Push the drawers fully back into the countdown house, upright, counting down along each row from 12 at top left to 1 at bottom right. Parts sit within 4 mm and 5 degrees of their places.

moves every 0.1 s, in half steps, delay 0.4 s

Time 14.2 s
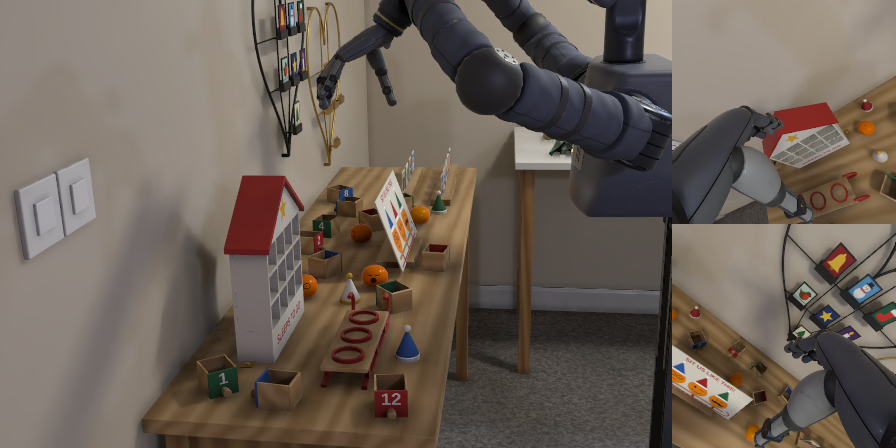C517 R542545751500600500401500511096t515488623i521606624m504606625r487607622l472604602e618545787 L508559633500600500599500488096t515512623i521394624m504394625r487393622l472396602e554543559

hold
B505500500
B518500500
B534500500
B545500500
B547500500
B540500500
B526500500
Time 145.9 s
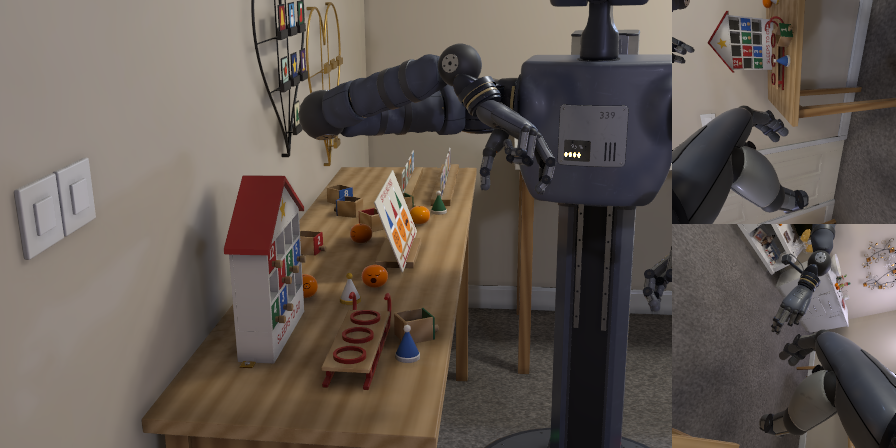C517 R571590596485591460594500465073t515503625i524590626m506591626r490541566l479539559e492570660 L627628551458570443581501442073t515497624i523410625m506410625r490460566l478461560e735572588

B468500500
B480500500
B492500499
B500500492
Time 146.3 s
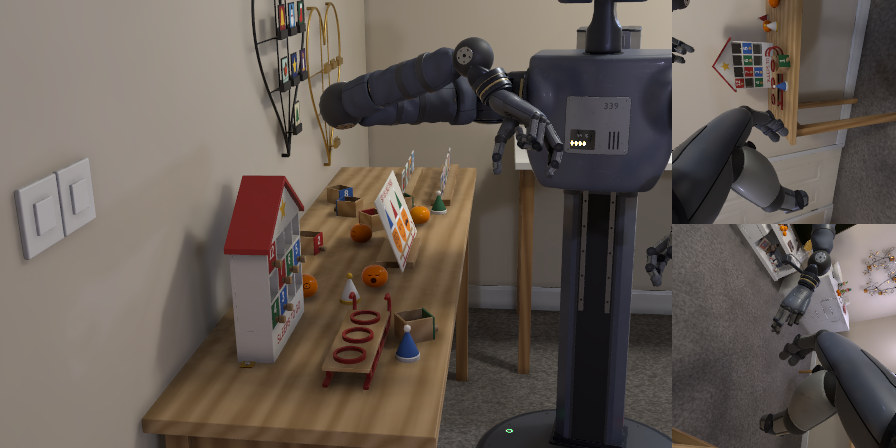C517 R579589617485590460594500465073t515503625i524590626m506591626r490541566l479539559e500570684 L635627572458570442582501442073t515497624i523410625m506410625r490460566l478461560e744572612

B501500479
L496502499 B500500464
R497498505 B500500452
B500500442
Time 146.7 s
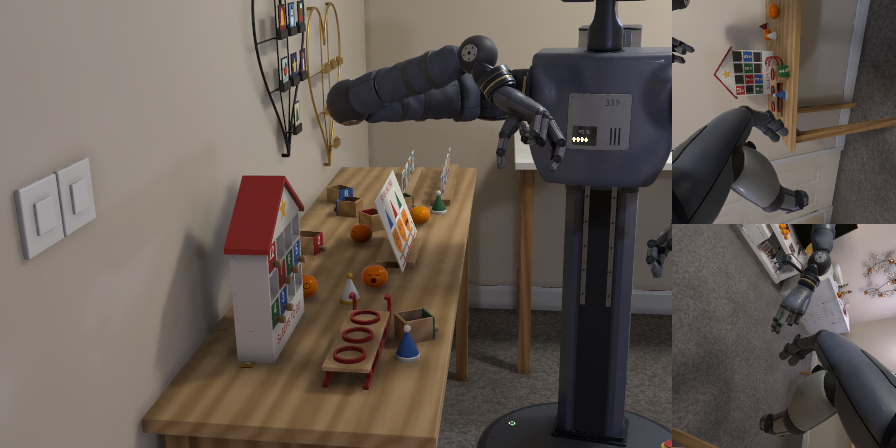C517 R582589626485590460594500465073t515503625i524590626m506591626r490541566l479539559e504570694 L638627582458570442581501442073t515497624i523410625m506410625r490460566l478461560e747572621

R496500501 L498500501 B500500435
L498500499 B500500429
L498498501500502500500 B500500426
B500500426
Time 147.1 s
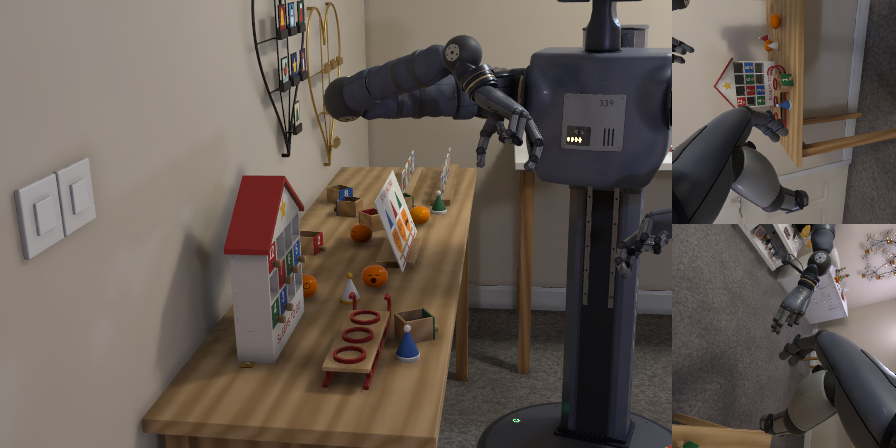C517 R571589633480590462589500454073t515503625i524590626m506591626r490541566l479539559e502570707 L622628583452570448574501433073t515497624i523410625m506410625r490460566l478461560e738572611

B500500430
B500500435
R502500499 B500500443
B500500453
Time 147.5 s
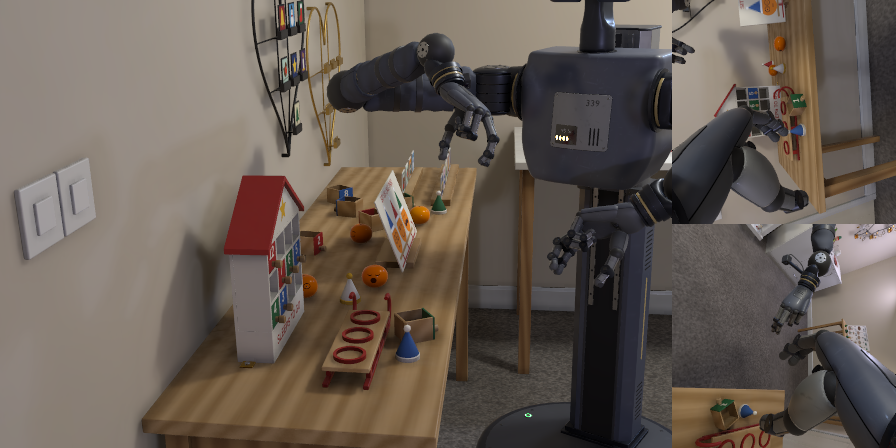C517 R555590650473591468577500436073t515503625i524590626m506591626r490541566l479539559e504570736 L593628590441570460557501418073t515497624i523410625m506410625r490460566l478461560e713572593

L502500499 B500500466
B500500479
R501500498 L503500497
R503500495 L503500497500498500500
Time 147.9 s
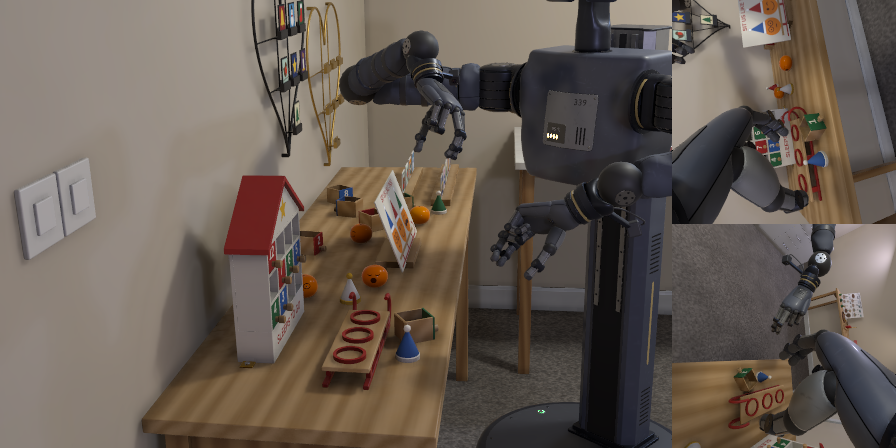C517 R545590668467591473563500423073t515503625i524590626m506591626r490541566l479539559e511570763 L570628601435570472541501409073t515497624i523410625m506410625r490460566l478461560e688572581

hold
hold
hold
L498496501
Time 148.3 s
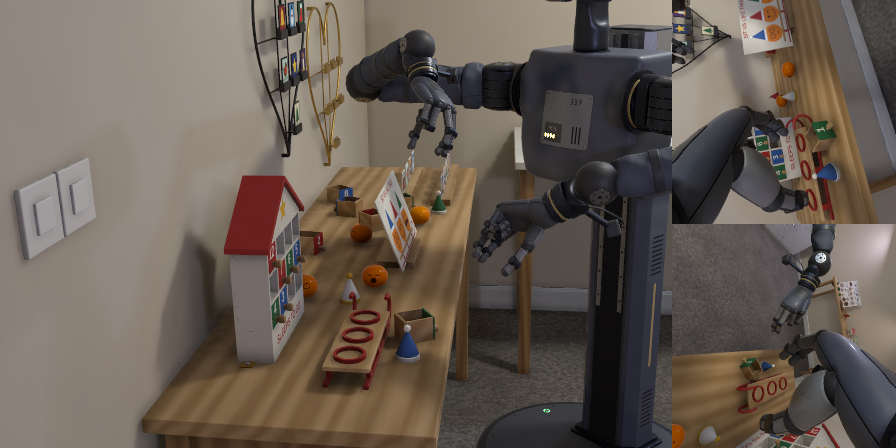C517 R542590673466590475559500419073t515503625i524590626m506591626r490541566l479539559e515570773 L565628605433570475536501407073t515497624i523410625m506410625r490460566l478461560e678573578

L492480502501500496500
L481466507502500493500
L455480519505502486500
L433506529507502479500
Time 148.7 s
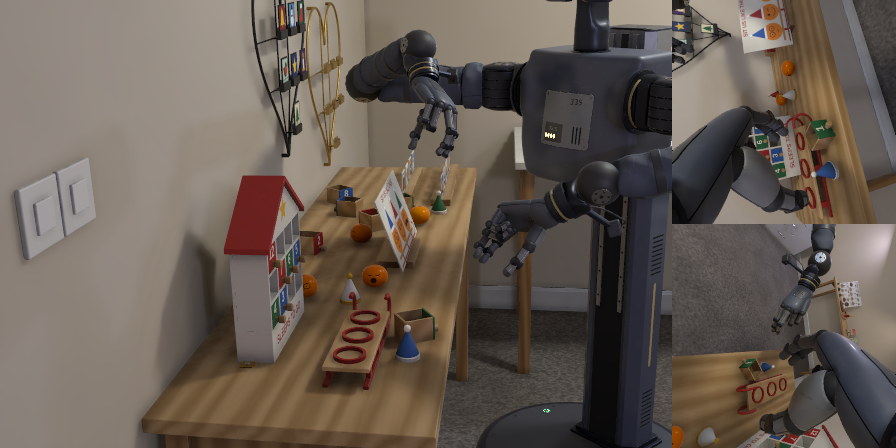C517 R543590673466591475559500419073t515503625i524590626m506591626r490541566l479539559e514570772 L565628605434570475537501407073t515497624i523410625m506410625r490460566l478461560e679572578

L422528532509502479500e384492495
L424542532507502481500e389498504
L431550529506502484500
L437554526504502484500
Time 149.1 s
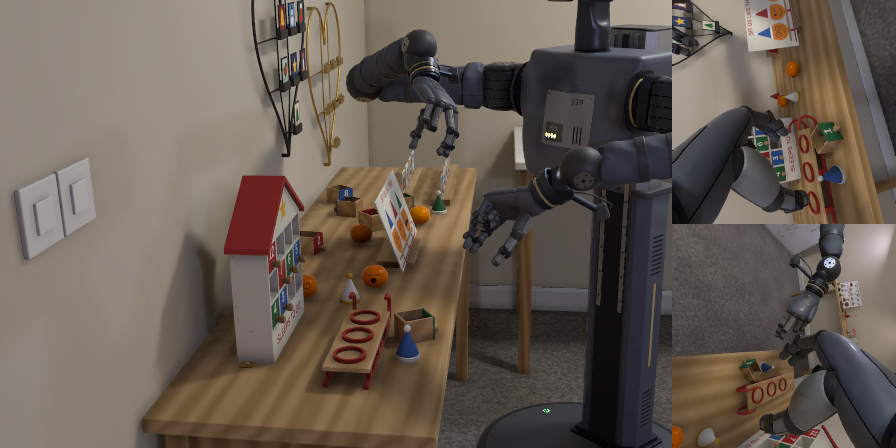C517 R543589673465590475559500419073t515503625i524590626m506591626r490541566l479539559e514570772 L559624608439576477536501407073t515497624i523410625m506410625r490460566l478461560e672570577

L440558523506502484500
L448566523505502482500
L466560513503500489500e441526520
L485544506501500496500e472520512
